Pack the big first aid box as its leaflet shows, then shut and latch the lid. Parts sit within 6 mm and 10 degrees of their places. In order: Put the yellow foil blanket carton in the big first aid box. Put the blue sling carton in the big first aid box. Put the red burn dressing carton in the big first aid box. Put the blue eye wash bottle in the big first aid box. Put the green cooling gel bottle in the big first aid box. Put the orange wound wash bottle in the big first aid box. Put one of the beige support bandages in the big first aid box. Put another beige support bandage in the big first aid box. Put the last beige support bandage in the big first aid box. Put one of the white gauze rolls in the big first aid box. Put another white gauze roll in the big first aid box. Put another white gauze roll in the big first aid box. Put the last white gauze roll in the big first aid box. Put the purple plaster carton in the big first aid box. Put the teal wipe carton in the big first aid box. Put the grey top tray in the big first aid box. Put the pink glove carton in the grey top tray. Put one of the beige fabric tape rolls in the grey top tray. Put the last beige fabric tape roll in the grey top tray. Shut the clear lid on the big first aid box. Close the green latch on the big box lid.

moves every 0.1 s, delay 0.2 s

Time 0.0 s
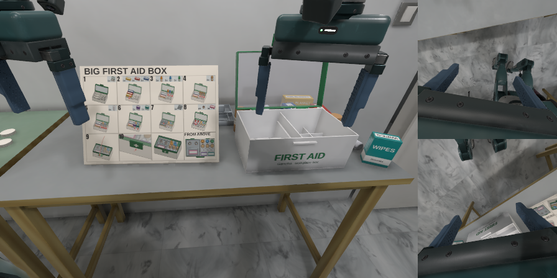C533 R534534316500600500405500532110e585493264 L442533317501600500594499467110e387498269 E519533

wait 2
L500500501
L499500502501501499500
L498499503503502498500e496504497
L497499504504502497500
L497499506504503496500e495505494
L497499508505504495500e494506493
L497498509507505495500e493508493
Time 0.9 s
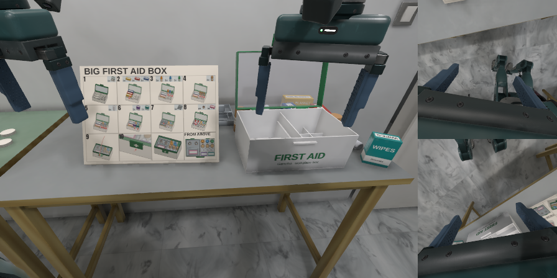C533 R534534316500600500405500532110e585493264 L441533318503600504594498465110e385499268 E519533

L496498510508505494500e491511493
L496498511509506494500e491512493
L496497512510507493500e490514493
L495496514511508493500e490515493
L495495515512508493500e490517494
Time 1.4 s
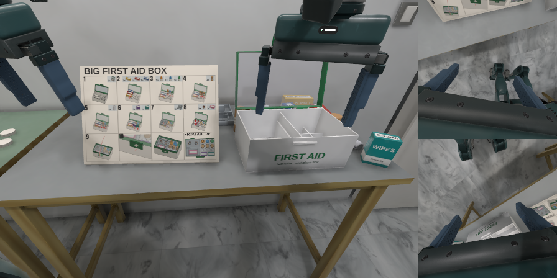C533 R534534316500600500405500532110e585493264 L439532323514598515590494457110e381504265 E519533

L496494516514509494500e490518495
L497493518515510494500e490520496
L498493519516511494500e491521498
L499491520518512494500e491523499
L500489520519512495500e492523501
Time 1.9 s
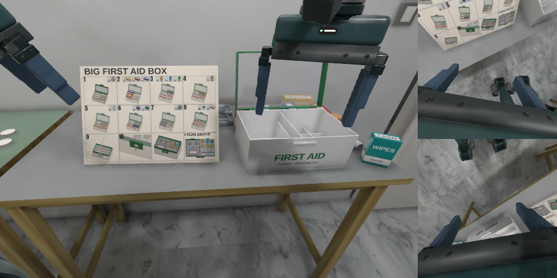C533 R534534316500600500405500532110e585493264 L437529331530589533581495441110e376513262 E519533

L502488520521512496500e493524502
L504486521522513497500e494525505
L506483521524514498500e496525509
L509481521525513499500e497523510
L512478520527513500500e500521515
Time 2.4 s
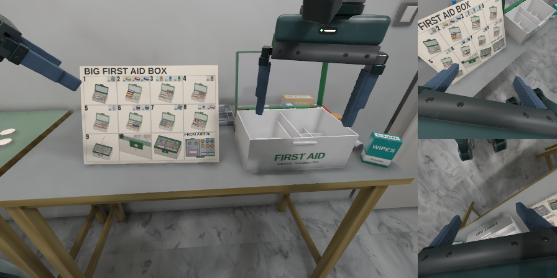C533 R534534316500600500405500532110e585493264 L438523342547570553566512426110e372525263 E519533

L515474518528513502500e501519517
L518471516530513503500e502517518
L521468514531513504500e503514520
L524464513532511505500
L527460512534509505500
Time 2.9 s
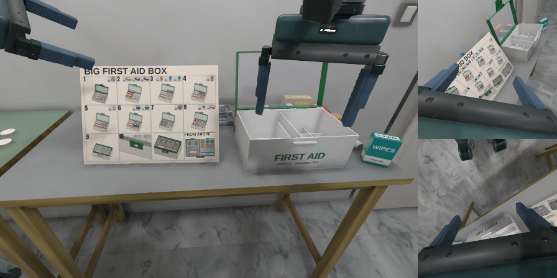C533 R534534316500600500405500532110e585493264 L444510351562540568547550427110e372537271 E519533

L529456512537506504500e510504523
Re499499500 L529454512538503501500e508500519
L527458510536501497500e507497514
L525462507534501493500e506498511
L524473500529504492500e505498507
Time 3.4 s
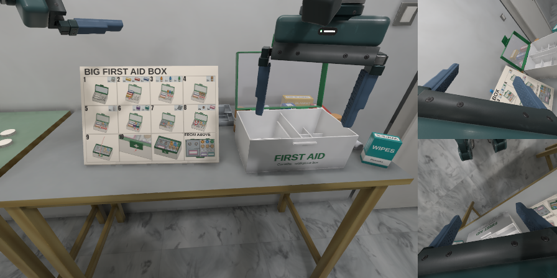C533 R534535316500600500405500532110e585493264 L457490358570502572534587465110e376540283 E519533

L521485493524507492500e503499504
L523492484523510493500e502499503
L526500477522514496500e502500503
L529506469523517500500e502499503
L529511464525518504500
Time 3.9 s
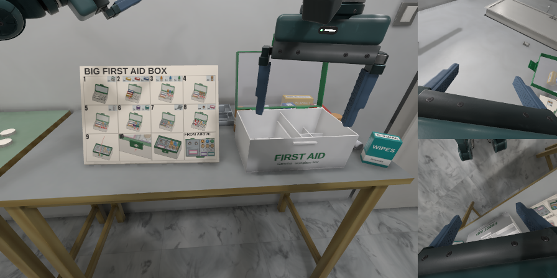C533 R534534316500600500405500532110e585493264 L470477356572458555545589509110e379539287 E519533

L531517458528518508500
L532525455531518512500e507494510
L530532456534517515500e509489512
L527536460538515517500e511486514
L524541466541513518500e512486515
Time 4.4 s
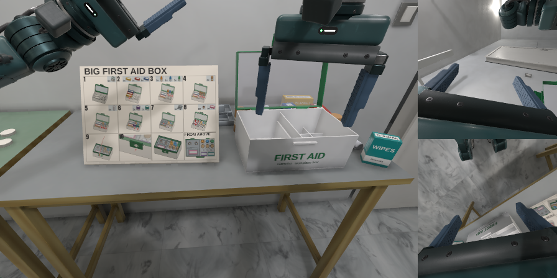C533 R534534316500600500405500532110e585493264 L485484337587451507544582536110e381537291 E519533

L519545474542512519500e514482515
L513548483542512520500e514479513
L506548491541512520500e514478511
L500548499539512521500e514478509
L494546507537511522500e514476507
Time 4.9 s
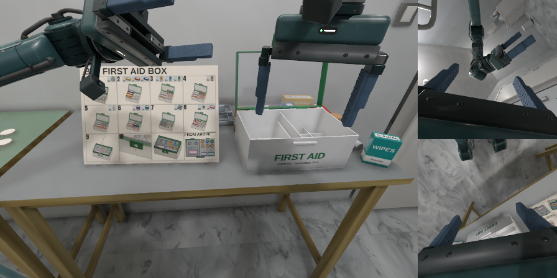C533 R534534316500600500405500532110e585493264 L496506321593493463535552578110e387529298 E519533

L487543513535511522500e513476504
L481538517532512522500e513475502
L476533521529511523500e513477501
L472526523525510524500e512478500
L468520524522509523500e511479498
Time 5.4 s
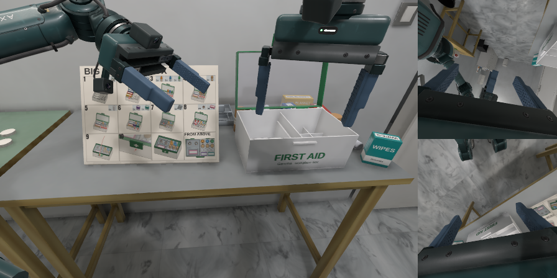C533 R534534316500600500405500532110e585493264 L492529325576552460542508590110e394517301 E519533

L466513524519508522500e510480497
L465508524517506522500e509481496
L466503522515505521500e509483496
L467499519512504520500e508484495
L469496516510503518500e507486495
